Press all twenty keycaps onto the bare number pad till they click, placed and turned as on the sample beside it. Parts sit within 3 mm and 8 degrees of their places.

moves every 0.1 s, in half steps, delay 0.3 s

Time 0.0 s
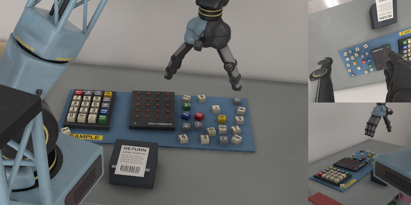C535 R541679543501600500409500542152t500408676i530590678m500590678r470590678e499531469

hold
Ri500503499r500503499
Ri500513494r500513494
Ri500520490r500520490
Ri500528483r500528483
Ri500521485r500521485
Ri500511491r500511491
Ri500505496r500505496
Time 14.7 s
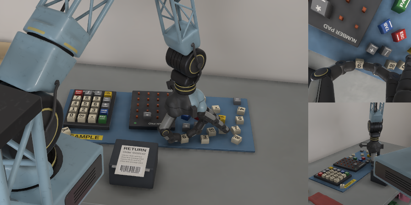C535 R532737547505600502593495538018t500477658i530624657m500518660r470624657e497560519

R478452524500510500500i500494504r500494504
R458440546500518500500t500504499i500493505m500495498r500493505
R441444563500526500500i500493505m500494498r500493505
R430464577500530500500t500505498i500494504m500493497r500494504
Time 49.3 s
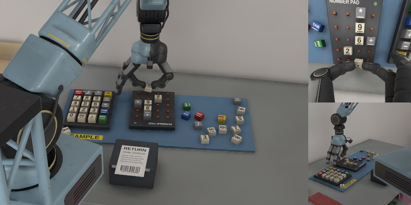C535 R505728601498600500400498504015t500477659i530595675m500516661r470596676e506573523

hold
R500508500500498500500
R503516500
R503518500
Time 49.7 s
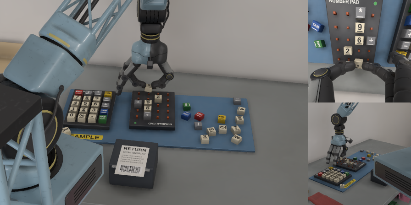C535 R504728601498600500400498504015t500477659i530594676m500516661r470595676e506573523

R502514501
R500508500
hold
hold
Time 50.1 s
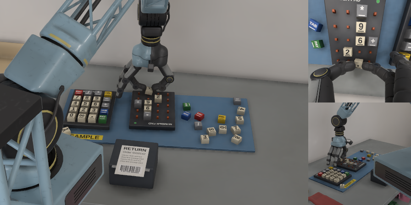C535 R505731601498600500400498504015t500477659i530594676m500516661r470594676e507575524

Rt500505498m500493497
R500504500t500500501m500499500
Rt500499500m500501500
hold
Rt500498500m500501500
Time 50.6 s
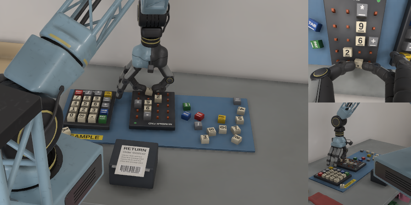C535 R505731601498600500400498504015t500477659i530594676m500516661r470594676e507576524

R500496500t500498500m500501500
R500488500t500496500m500504500
R497480500t500498500i500504498r500504498
R487482500501500506500t500500499i500516492m500504499r500516491
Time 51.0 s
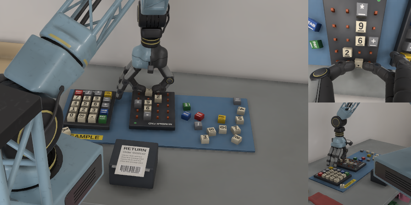C535 R505732601498600500400498504018t500476659i530594676m500517661r470594676e507576524

R476492501501500511500i500520489r500520489
R473500501500500513500t500502500i500519488r500520488
R476506501500500513500i500514490r500515489
R486516502t500501500i500510492r500510492
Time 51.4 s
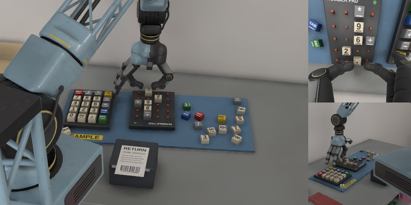C535 R502728601495600500400495503024t500474658i530608670m500521660r470608670e508575522

R500528500i500507494
R506528499500500500500r500503497
R503528500i500503497
Rt500497504r500501499
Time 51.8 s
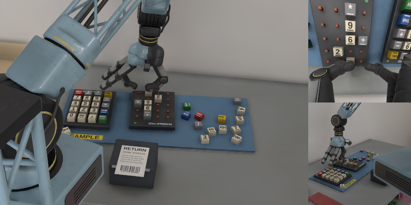C535 R499731601489599500401489503022t500477656i530622660m500522660r470623658e511578522

R498522499t500495506i500503497
Rt500494507i500504496r500503497
Rt500493508r500503497
R496516499t500489510m500503500r500503497
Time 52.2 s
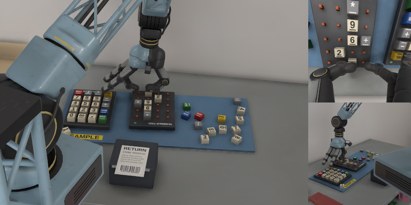C535 R500732601491600501401491504019t500480652i530622660m500522660r470622660e511578523

R498498499t500486510i500503497r500504496
R504480498t500485510m500503500
R524478499t500485508r500505496
R544480497t500492504r500503497
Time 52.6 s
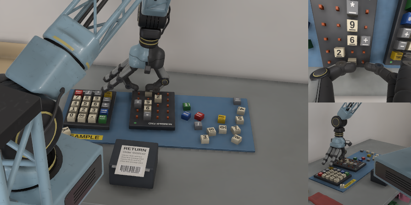C535 R499731601491600501401491503023t500477656i530622660m500524660r470621660e510577523

R575484496t500503497r500503497
R605486494500498500500t500507495i500503497r500501499
R627492492
R634498493
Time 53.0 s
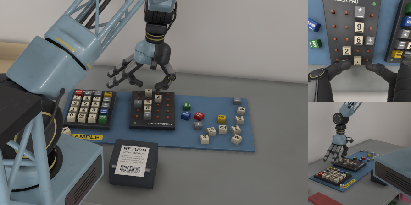C535 R508727601490599500401490503037t500465662i530621660m500525660r470624657e515577518

R637500492t500502499i500503497
R637500492501498498500
R637500492i500503497
R636504494i500503497
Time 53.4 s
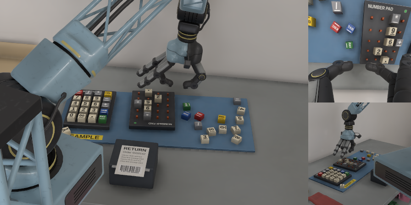C535 R536726599489599500401489502031t500471658i530620661m500525660r470625657e526584512

R630518495500500497500i500503497
R620532494i500507494
R588540496
R557538497i500508493
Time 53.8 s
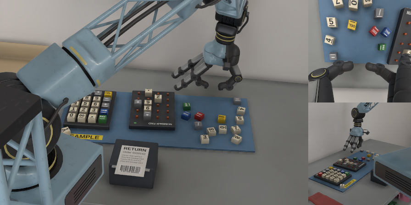C535 R561726598490599500401490501030t500472658i530618663m500525660r470625657e534592508

R524524499i500503497
R507510501
R499502502501498498500
hold
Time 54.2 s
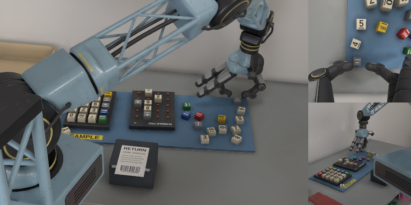C535 R579734597490600500401490502030t500472658i530625657m500525660r470625657e539607508

hold
hold
R500512500t500503500m500497500
R500522500t500505500m500495500
R500518500m500495500
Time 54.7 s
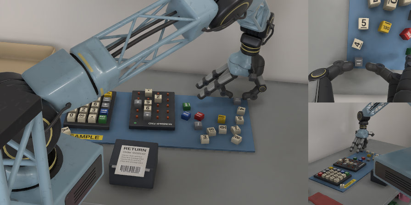C535 R579735597491600500400491501030t500472658i530625657m500525660r470625657e539607508

Rt500504500m500495500
Rt500503500m500495500
R498500499t500503500m500495500
Rt500499500m500499500
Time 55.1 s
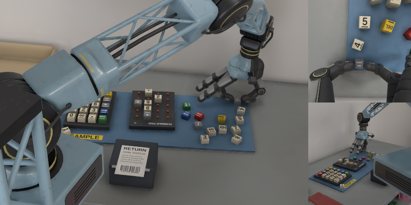C535 R579737597491600500400491501021t500476658i530625657m500521660r470625657e540609509

Rt500501498i500497502m500496497r500497502
Ri500494505r500494505
R498496499500502500500t500504498i500494505m500495498r500493506
R488474496500514500500i500495504
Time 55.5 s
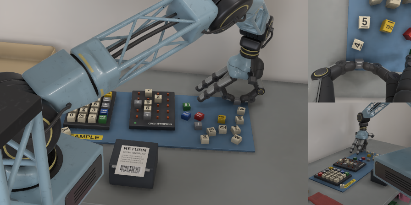C535 R579737597491600500400491501017t500478658i530625657m500518661r470625657e540609509

R475452493500530500500i500495504r500494504
R455440489498550499500i500495504m500494498r500495504
R439444484498568499500t500504498i500494504m500493497r500495504
R429462483500578500500t500505498i500494504r500495504
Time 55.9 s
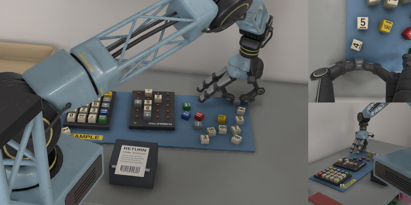C535 R577736596491600500401491505016t500478657i530618662m500517660r470618662e539606508

R427482479500582500500i500494504m500491496
R425498481499582502500t500506498i500495504
R424500483499584502500i500495503m500490495r500498501
R423498481499586502500t500507497i500495503m500489495r500497502
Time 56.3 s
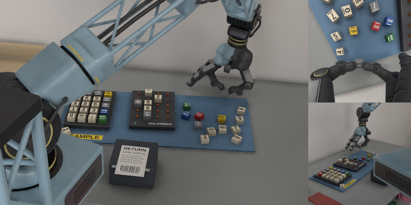C535 R566725594493600505413491548016t500478658i530612667m500517660r470612667e532587507

R422498478500586500500t500508496i500496502m500488494r500496502
R419500479500588500500i500495503m500487493r500495503
R419500479500588500500t500509496i500495503m500486493r500495503
R423498481500584500500i500494503m500485492r500494503
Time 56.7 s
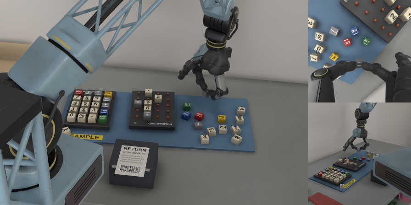C535 R550725590496600509457491590016t500478658i530605671m500517660r470609669e519573511

R426498484498582499500
R426498484498580499500i500496502r500495502
R426500484500578500500t500509495i500497501r500495502
R429500483500578500500
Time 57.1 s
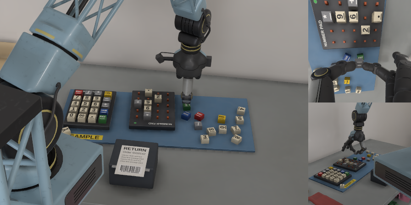C535 R532725585503599510526489596015t500478658i530599674m500517660r470602673e495561520

R431500483497576500500
R430500485497576500500
R430502485498576499500
R429508483498578499500
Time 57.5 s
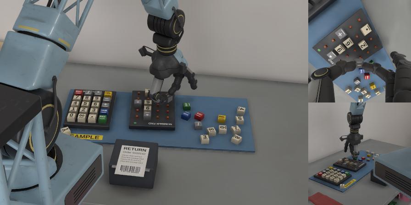C535 R519725582507599508570489571015t500478658i530595676m500517660r470597675e479557526

R436512487498570499500
R452514490498552499500
R472510493500530500500
R490506497500512500500
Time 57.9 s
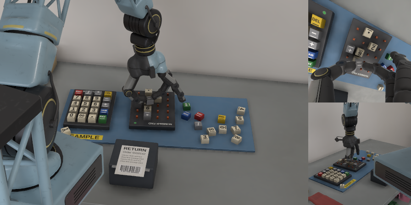C535 R502726578510599502598490516015t500478658i530595676m500517660r470596675e453558533

R498502499
hold
hold
R500500500
